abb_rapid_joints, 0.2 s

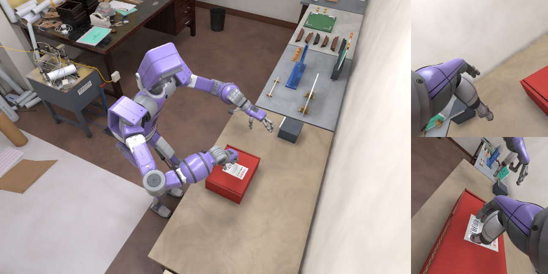R joints 97 41 -75 102 87 -59 -24, 506 -44 110, 9 0 -100, 21 98 1, 41, tips 16 19 124, 24 76 125, 6 74 126, -10 40 66. L joints 65 42 -30 119 24 -78 40, 584 195 184, 38 -1 -93, -93 3 -38, 96, tips 15 12 123, 24 -104 125, 7 -106 125, -10 -40 66. Torso joints 438. Base. Camera 737 -795 1269, -28 57 -77, 90 44 1
T_ROB_R: MoveAbsJ [97.3,41.3,-74.8,101.7,87.4,-58.8,-23.9], vmax, fine, tool0;
T_ROB_R: g_MoveTo 41.3;
T_ROB_R: Set_thumb [16.5,19.0,124.4];
T_ROB_R: Set_index [23.7,76.2,125.3];
T_ROB_R: Set_middle [6.0,74.4,125.5];
T_ROB_R: Set_ring [-10.0,40.4,66.5];
T_ROB_L: MoveAbsJ [64.7,42.2,-30.0,119.4,24.0,-78.2,40.4], vmax, fine, tool0;
T_ROB_L: g_MoveTo 96.0;
T_ROB_L: Set_thumb [14.9,11.8,122.9];
T_ROB_L: Set_index [23.7,-104.1,124.9];
T_ROB_L: Set_middle [6.7,-105.9,125.4];
T_ROB_L: Set_ring [-10.0,-40.1,65.6];
Set_torso [438.2];
Set_base [0.0,0.0,0.0];

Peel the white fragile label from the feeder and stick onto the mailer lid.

T_ROB_R: MoveAbsJ [98.6,47.0,-71.8,105.4,86.5,-58.5,-17.7], vmax, fine, tool0;
T_ROB_R: g_MoveTo 72.9;
T_ROB_R: Set_thumb [15.5,1.0,124.4];
T_ROB_R: Set_index [23.7,92.2,125.3];
T_ROB_R: Set_middle [6.0,91.4,125.5];
T_ROB_R: Set_ring [-10.0,40.4,66.6];
T_ROB_L: MoveAbsJ [64.6,42.1,-30.0,119.4,23.9,-78.3,40.4], vmax, fine, tool0;
T_ROB_L: Set_thumb [14.9,12.3,123.5];
T_ROB_L: Set_index [23.8,-105.9,124.9];
T_ROB_L: Set_middle [6.6,-106.1,125.4];
T_ROB_L: Set_ring [-10.0,-40.4,65.2];
Set_base [0.2,-0.3,0.0];
